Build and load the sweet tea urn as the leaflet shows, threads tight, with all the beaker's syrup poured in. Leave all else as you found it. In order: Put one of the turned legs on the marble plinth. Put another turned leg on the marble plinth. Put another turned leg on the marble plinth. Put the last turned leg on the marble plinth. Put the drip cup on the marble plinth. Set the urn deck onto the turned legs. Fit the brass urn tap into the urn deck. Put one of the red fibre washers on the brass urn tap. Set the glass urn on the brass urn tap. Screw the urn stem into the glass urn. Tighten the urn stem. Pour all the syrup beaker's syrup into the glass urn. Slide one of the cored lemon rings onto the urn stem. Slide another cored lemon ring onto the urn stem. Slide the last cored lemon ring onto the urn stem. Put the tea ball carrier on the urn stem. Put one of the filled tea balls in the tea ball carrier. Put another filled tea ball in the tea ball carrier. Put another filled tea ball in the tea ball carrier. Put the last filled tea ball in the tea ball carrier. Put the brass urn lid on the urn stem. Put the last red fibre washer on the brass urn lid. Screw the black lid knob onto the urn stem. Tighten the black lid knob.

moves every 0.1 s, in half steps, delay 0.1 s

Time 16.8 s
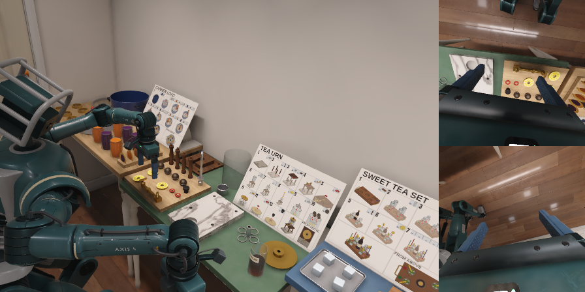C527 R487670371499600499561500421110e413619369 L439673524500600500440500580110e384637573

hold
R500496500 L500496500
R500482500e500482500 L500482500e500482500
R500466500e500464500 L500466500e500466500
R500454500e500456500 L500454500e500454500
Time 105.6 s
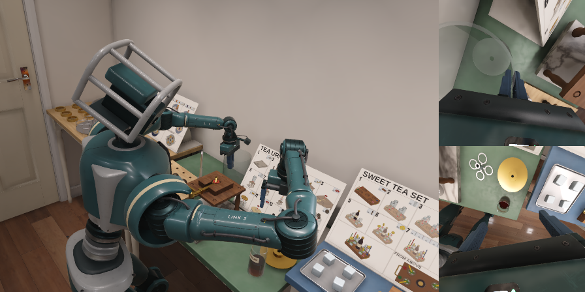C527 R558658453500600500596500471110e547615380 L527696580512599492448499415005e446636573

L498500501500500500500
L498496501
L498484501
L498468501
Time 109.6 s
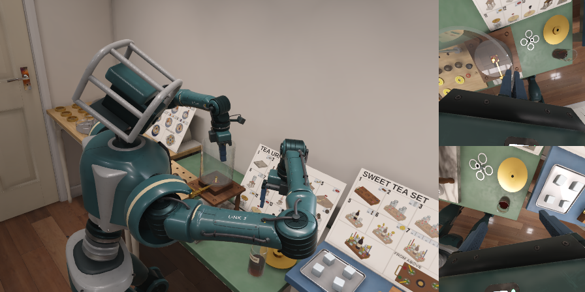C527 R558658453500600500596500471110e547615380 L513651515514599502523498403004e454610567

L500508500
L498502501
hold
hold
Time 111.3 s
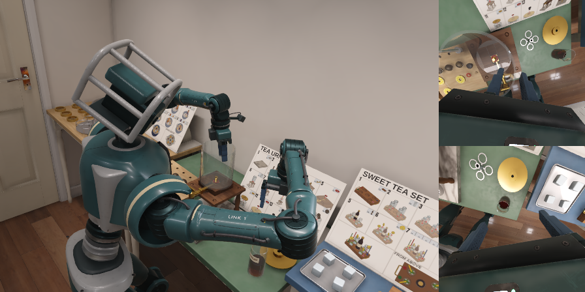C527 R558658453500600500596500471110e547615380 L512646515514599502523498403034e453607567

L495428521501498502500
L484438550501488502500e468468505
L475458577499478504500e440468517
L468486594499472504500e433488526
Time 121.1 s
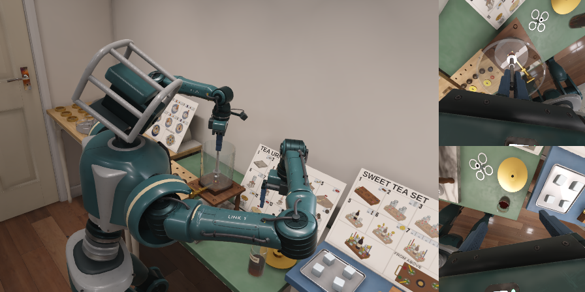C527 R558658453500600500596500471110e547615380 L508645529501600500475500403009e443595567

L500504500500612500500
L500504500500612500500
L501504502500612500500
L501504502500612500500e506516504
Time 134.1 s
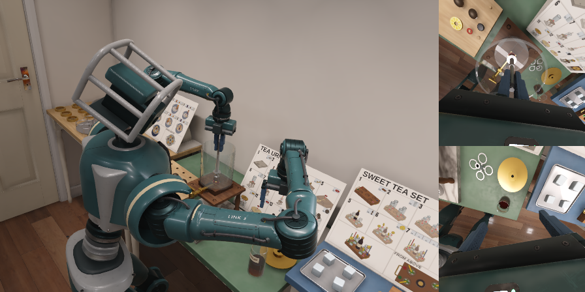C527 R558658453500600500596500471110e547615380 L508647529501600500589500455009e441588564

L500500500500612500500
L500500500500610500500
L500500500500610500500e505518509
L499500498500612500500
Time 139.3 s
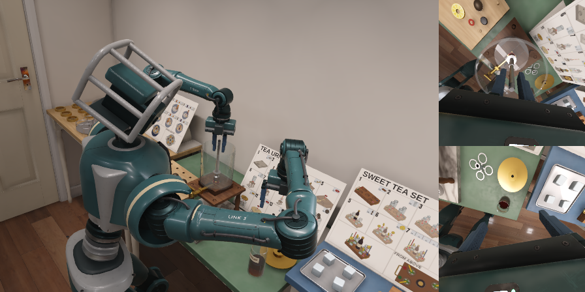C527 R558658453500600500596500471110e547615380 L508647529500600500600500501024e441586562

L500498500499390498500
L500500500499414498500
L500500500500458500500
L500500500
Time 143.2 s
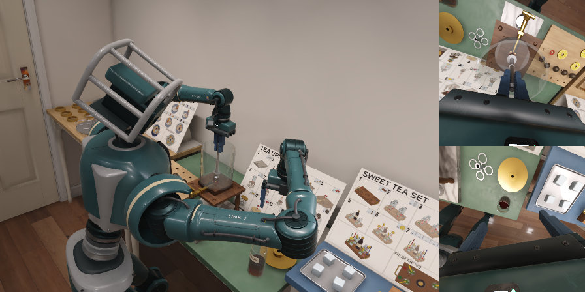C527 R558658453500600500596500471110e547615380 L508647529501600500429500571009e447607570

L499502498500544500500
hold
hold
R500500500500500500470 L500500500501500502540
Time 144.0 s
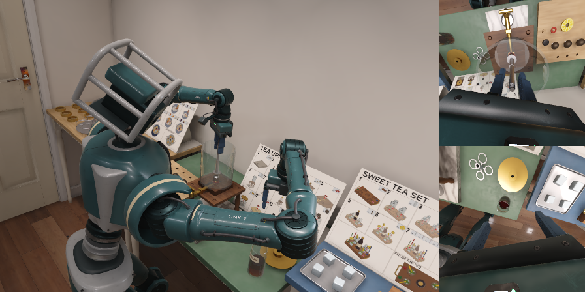C527 R558658453500600500596500471087e547615380 L508647529500600500462500593037e447608570

hold
hold
hold
R499504498502500499500 L500496500
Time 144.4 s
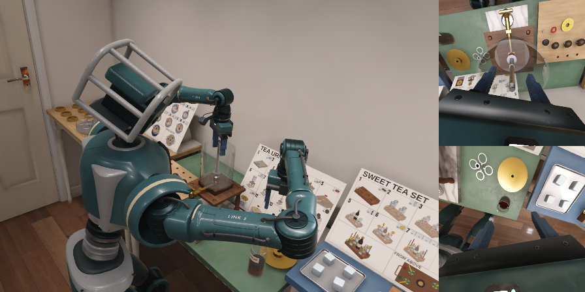C527 R558658453500600500596500471080e547615380 L508647529500600500462500593066e447608570

R494520496511500496500 L500478500
R487540492523500494500 L500458500
R483550487531500491500 L499440498e493454488
R482552485535500490500 L496430501e486442484
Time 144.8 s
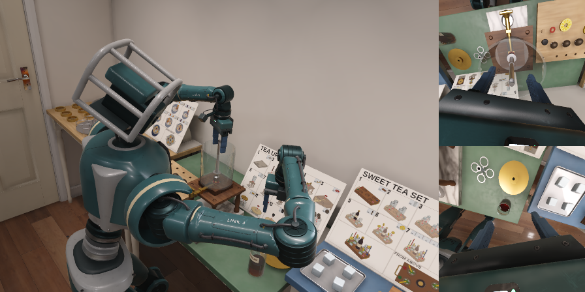C527 R557663452502600508596500471080e545618374 L508643529500600500462500593066e447606570

R480552486535500490500 L476436515500494500500e464448494
R481552488533500490500 L451456530500488500500e442468510
R481550488533500490500 L432490546500480500500e424496525
R480550486533500490500 L421520552500476500500
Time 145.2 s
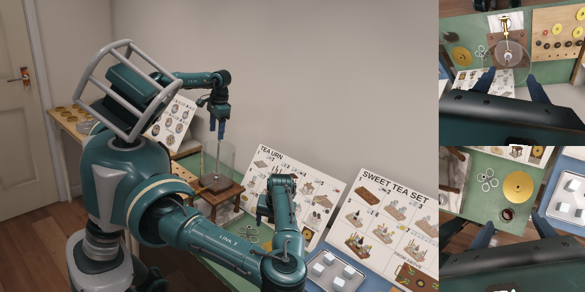C527 R553674449510594533596500471080e536625357 L503630532500600500459500591066e440596569

R480550486533500490500 L419540553498472501500
R480550486535500490500 L418544551500472500500
R480550486535500490500 L418548551501472502500
R482548485533498490500 L420548550501472502500
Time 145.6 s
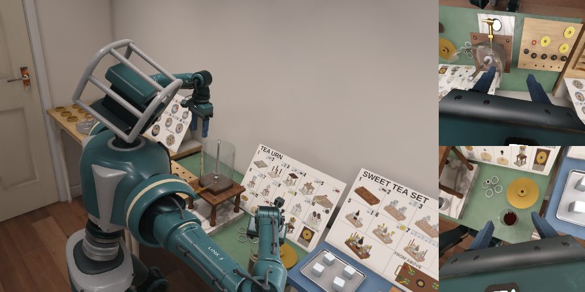C527 R548685447517582555596500471080e523630344 L486637543501600500442501581066e421603576

R484544486531500491500 L421548552499472503500
R485536488527500492500 L421548552500472500500
R489520493 L422550549500472500500
R495508498506500498500 L425556546500472500500
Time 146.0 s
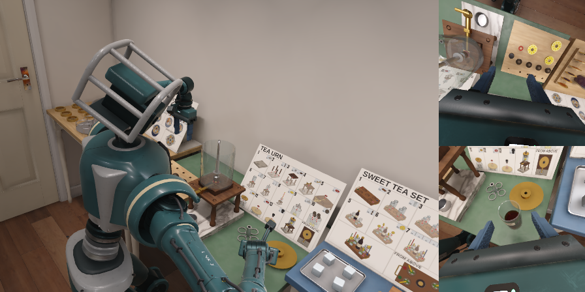C527 R544695443521565573596500472080e513629337 L466649556501600500424501565066e395618577

R500502500 L437570542501472502500
R501500502500500500500 L446582534501472502500
L458592526501472502500
L467596520500472500500
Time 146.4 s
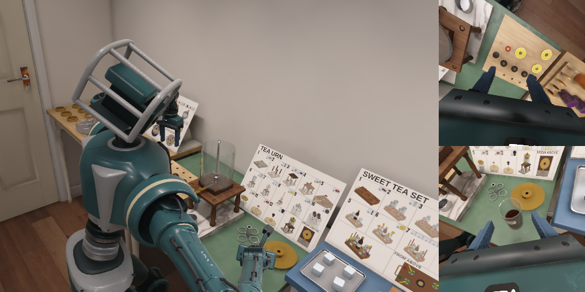C527 R544695443522564573596500472080e513629337 L455662563500600500413500550066e382625573

L474600516500472500500
L481602511500472500500
L486604509500472500500
L490604508500472500500
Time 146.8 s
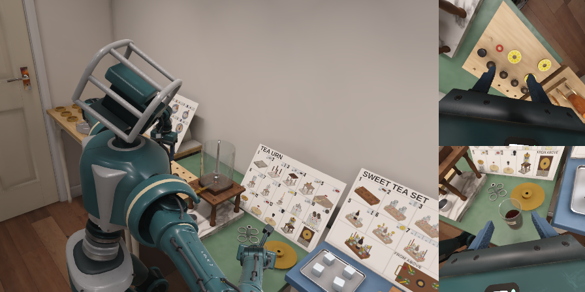C527 R544695443522565573596500472080e513629337 L449684567500600500405500531066e373630568

L493602505502474499500
L494598502502476499500
L496582501500478500500
L498560501499484498500
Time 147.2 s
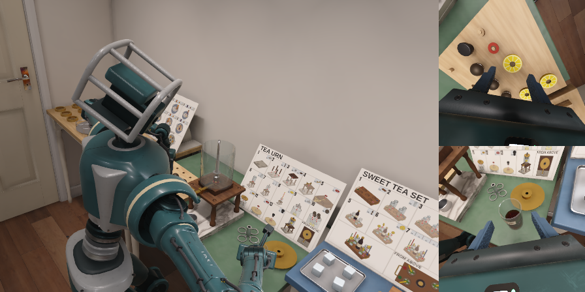C527 R544695443522565573596500472080e513629337 L447706568500600500401500511066e375630569

L500530500499492498500
L500510500
hold
hold
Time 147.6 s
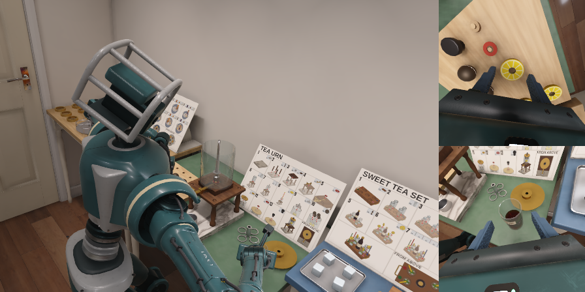C527 R544695443522565573596500472080e513629337 L447714568501600499400501504066e377630570

R503518509
R505538519
R504550528
R505554530
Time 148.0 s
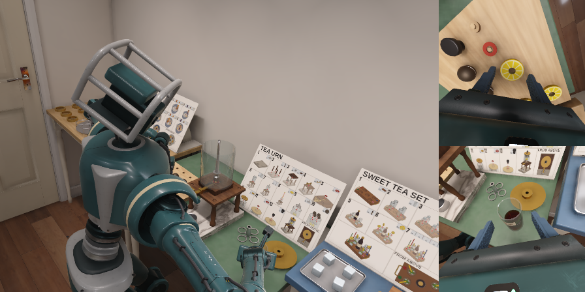C527 R545701446522565573596500472080e520632342 L447714568501600499400501504066e377630570

R505552530
R506548528
R504538522
R502530516
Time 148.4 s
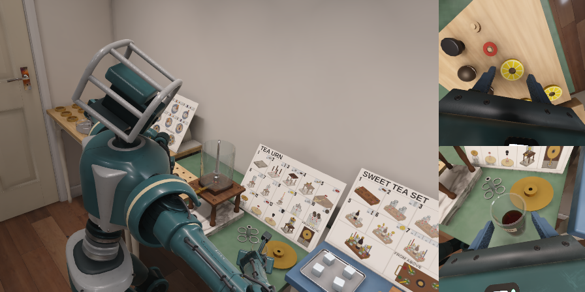C527 R546710452522564573596500472080e526637347 L447714568501600499400501504066e377630570

R501516508
hold
hold
R500500500501500502460
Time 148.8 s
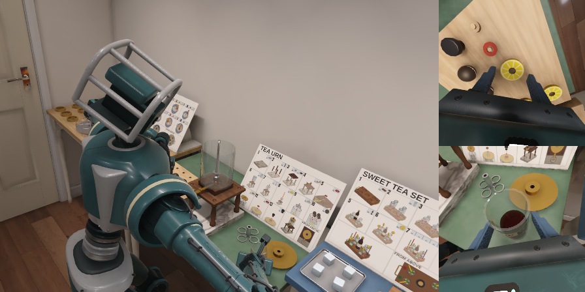C527 R546714454522564573596500472080e528640350 L447714568501600499400501504066e377630570

R500500500501500502460
R500500500500500500460
R500500500499500498460
R500500500500500500460
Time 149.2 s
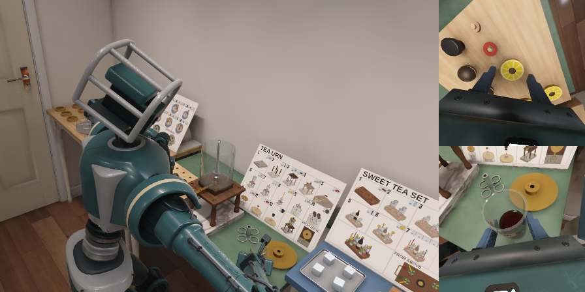C527 R546714454522564573596500472057e528640350 L447714568501600499400501504066e377630570

R500500500500500500490
R500498500500500500490
R500486500500500500490
R500470500
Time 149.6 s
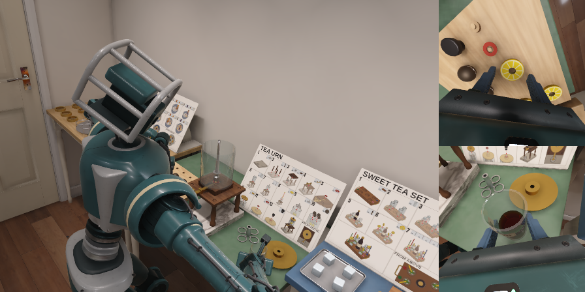C527 R546714454521565573596500471057e528640350 L447714568501600499400501504066e377630570

R500462500
R498460501
R499450509499498498500
R497440520500498494500
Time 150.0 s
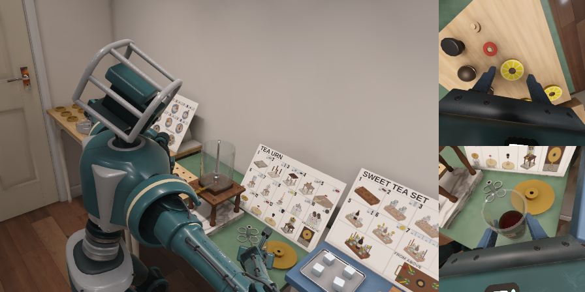C527 R546706454521565573596500472057e527637348 L447714568501600499400501504066e377630570

R495430540500496487500
R493424558498494482500
R491422569496492478500e545494548
R491426574496492478500e553490557
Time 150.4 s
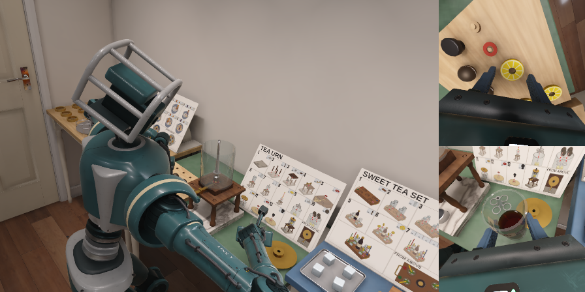C527 R545691464526564573596490475057e530635351 L447714568501600499400501504066e377630570

R489428576499492479500e553490570
R487430577499492479500e552484579
R489430576499492479500
R489430576497492480500
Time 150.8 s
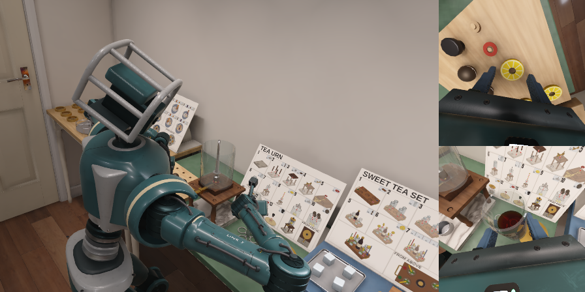C527 R542676480531561573595474482057e542632366 L447714568501600499400501504066e377630570

R490430578496492478500
R487430577498492477500
R489430576499492479500
R489430576499492479500e512452587
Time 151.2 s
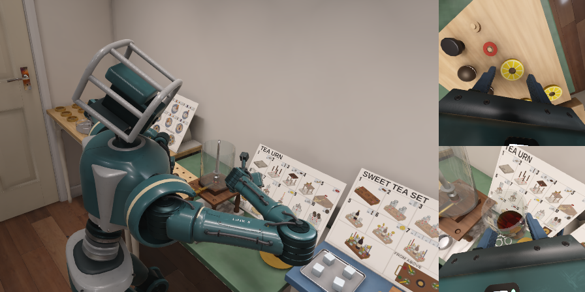C527 R540662497536557574590459488057e550626385 L447714568500600499400501504066e377630570

R487430577496492478500
R487430577496492478500
R489430574499492479500
R489434570500492481500
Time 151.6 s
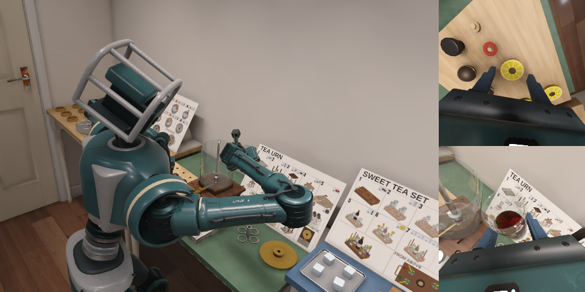C527 R538647513540553574583445494057e551615404 L447714568500600499400501504066e377630570

R489446557498494484500
R492458543500496487500
R497478522500498494500
R500492506
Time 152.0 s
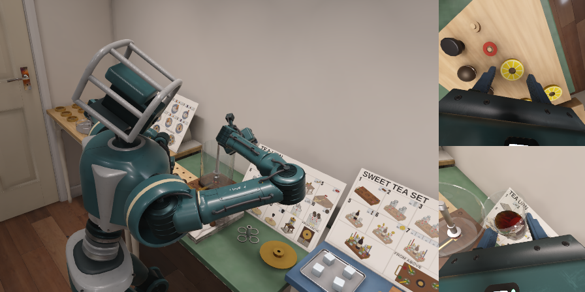C527 R536637525543550575577436498057e548608417 L447714568501600499400501504066e377630570

hold
hold
R497492499500500487500e495486504
R495488498498500477500e493480509
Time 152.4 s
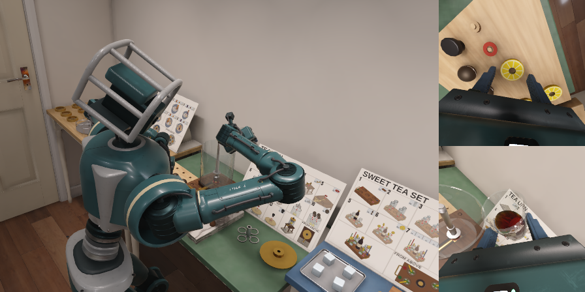C527 R536637525543549575576435498057e548608418 L447714568501600499400501504066e377630570

R489490498499500473500e491482516
R487494500500500470500e492486520
R487496500499500468500
R487494500500500470500
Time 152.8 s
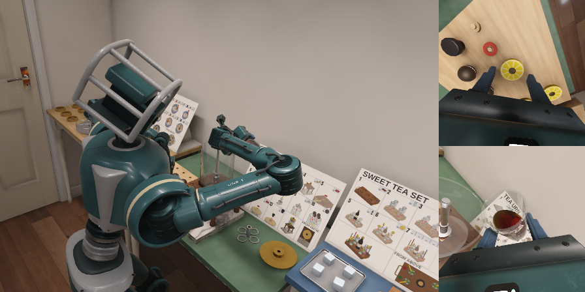C527 R534635525554538575559419499057e546603422 L447714568501600499400501504066e377630570

R487496500499500475500
R489496500498500477500
R494492500498500477500
R497490499499500479500
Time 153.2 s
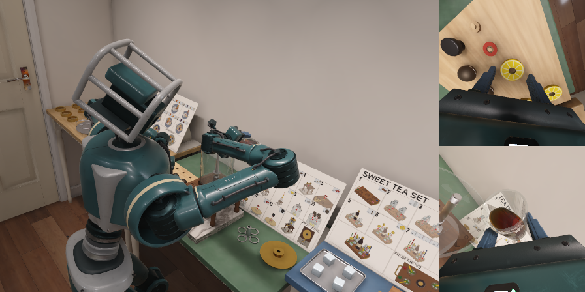C527 R532634525559530575545411500057e544602426 L447714568501600499400501504066e377630570

R499490498500500481500
R498490501500500483500
R498490501501500480500
R498490501501500480500
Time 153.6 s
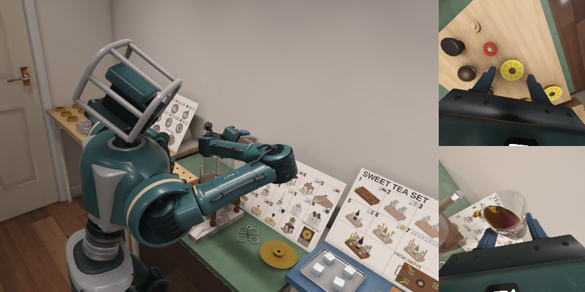C527 R531632525563520575530405500057e543600428 L447714568501600499400501504066e377630570

R497490499500500481500
R497490499500500481500e489484510
R498490501499500479500
R496490501499500479500
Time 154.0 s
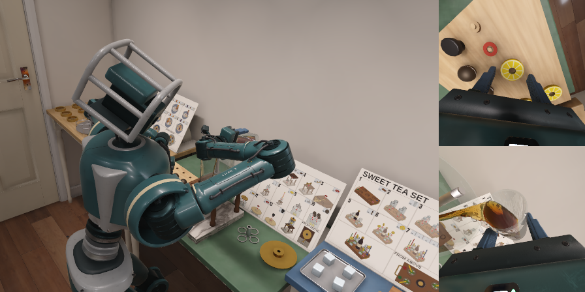C527 R531630525565512575518402500057e541598430 L447714568501600499400501504066e377630570

R496490499500500477500
R496488499499500475500
R494488500499500475500
R492484501499500475500
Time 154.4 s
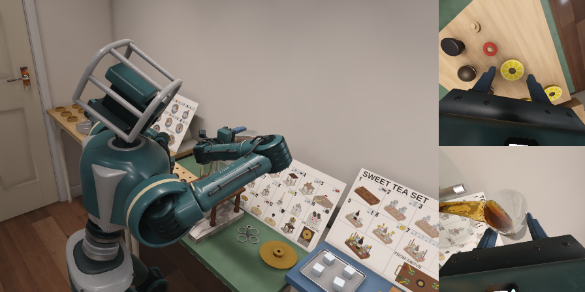C527 R530628525566501575500400501057e539596433 L447714568501600499400501504066e377630570

R491484499499500473500
R489484500500500470500
R489486500500500470500e481482518
R490484502499500468500
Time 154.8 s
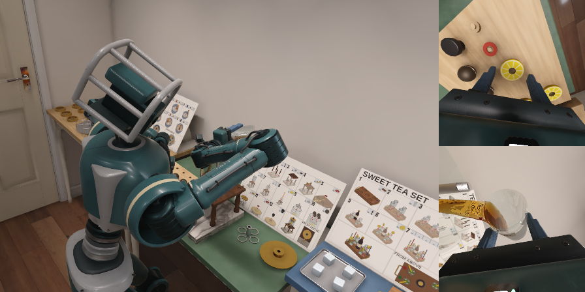C527 R528625525565487575479402502057e536594436 L447714568501600499400501504066e377630570

R487484500499500468500
R485486501499500468500
R487488500498500471500
R489490500500500477500
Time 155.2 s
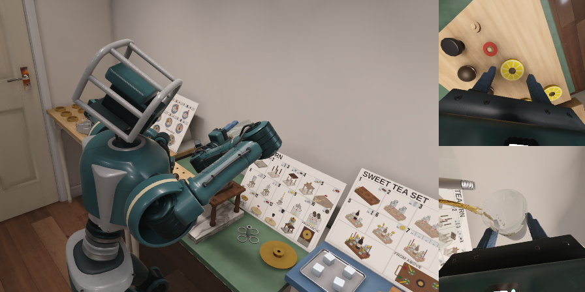C527 R526622525560473575457410502057e532590439 L447714568501600499400501504066e377630570

R494494500502500487500
R498498501501500496500
hold
hold
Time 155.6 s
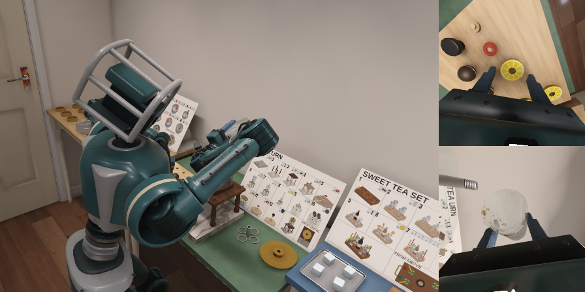C527 R524621525557468575450414502057e530589441 L447714568501600499400501504066e377630570

hold
R504502501501500508500
R510506498501502521500e509504490
R515510499500502530500e514508484
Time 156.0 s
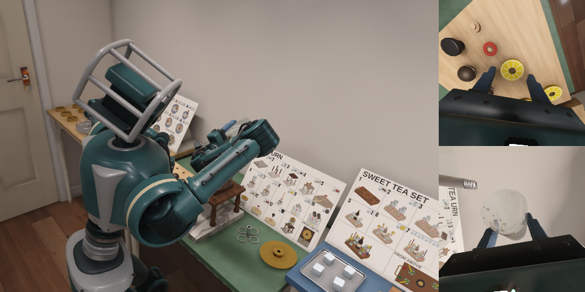C527 R526621525560472575456410502057e531590440 L447714568501600499400501504066e377630570

R515514499501500533500e520512480
R515516499502498535500e522516479
R515518499501500538500e522516477
R513518500501500538500e522518477
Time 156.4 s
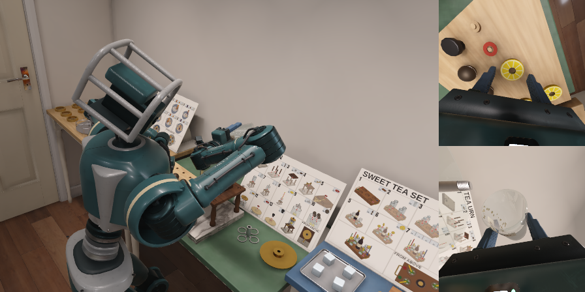C527 R529625525565489575481402502057e536593436 L447714568501600499400501504066e377630570

R513518500503500537500e520518480
R510518498502500535500
R508518499500500536500
R506516500500500536500
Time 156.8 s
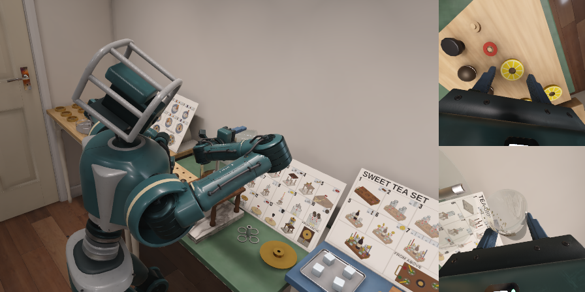C527 R531629525566504575505400501057e539596433 L447714568501600499400501504066e377630570

R506516500501500538500
R504516499503500537500
R502516499502500535500
R503512501501500533500e511510479
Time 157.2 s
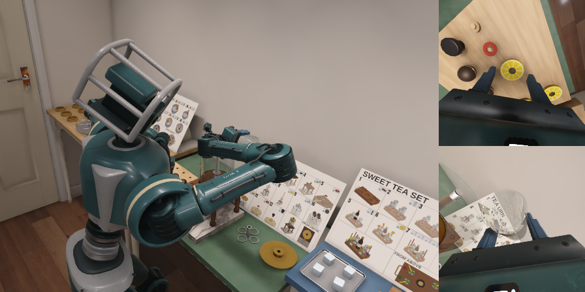C527 R532632525563522575533406500057e543600428 L447714568501600499400501504066e377630570

R505512496501500532500e509508478
R508514476503500525500e513512466
R511522454503502520500
R513546436504504522500
